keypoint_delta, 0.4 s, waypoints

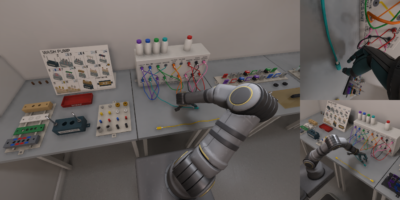R 294 636 484, 68 72 -11, 9 7 99, 11, tips 12 23 104, 13 56 105, 5 37 62. Base. Head -10 51. Camera 675, 0 78 63, 100 0 0

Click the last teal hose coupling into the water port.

R502502500499499495500500504t500499500i499500500m500499499 B500500500
